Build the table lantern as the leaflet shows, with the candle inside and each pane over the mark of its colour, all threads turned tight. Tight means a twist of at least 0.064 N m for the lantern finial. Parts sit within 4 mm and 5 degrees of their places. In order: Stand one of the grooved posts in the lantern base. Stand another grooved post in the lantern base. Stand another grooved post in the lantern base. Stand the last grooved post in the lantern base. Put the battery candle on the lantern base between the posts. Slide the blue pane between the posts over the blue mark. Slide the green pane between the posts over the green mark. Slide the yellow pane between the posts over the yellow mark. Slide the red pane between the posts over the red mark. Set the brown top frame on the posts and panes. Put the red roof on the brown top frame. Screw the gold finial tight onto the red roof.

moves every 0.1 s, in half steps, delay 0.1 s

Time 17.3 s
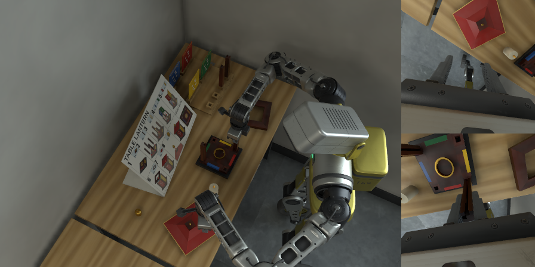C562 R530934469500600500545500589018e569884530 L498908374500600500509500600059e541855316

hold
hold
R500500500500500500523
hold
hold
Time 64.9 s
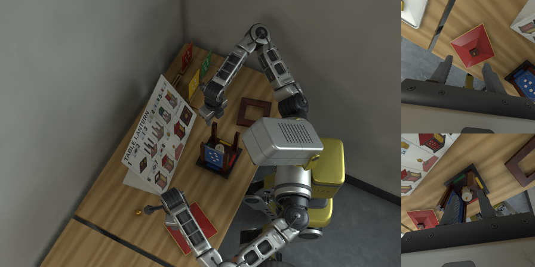C562 R504912486499600500578501562036e553856543 L471908376500600500509500600059e513871320

R490508627501548498500
R490508629500548500500e561536526
R490508629502548501500
R490506629503548499500
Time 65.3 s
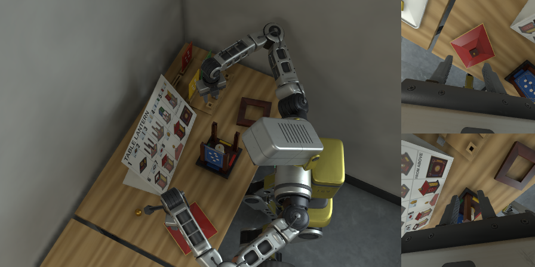C562 R503913513500600499595500531036e567865549 L471908376500600500509500600059e513871320

R490508629503548499500
R490508629503548499500
R490508627503548499500
R490510627502548501500
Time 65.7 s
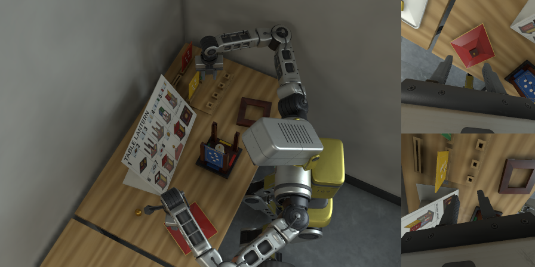C562 R501915540501600499600499496036e571870551 L471908376500600500509500600059e513871320

R488516628502548501500e492494498
R489524617502544501500
R490532596504536500500
R493542568504524500500
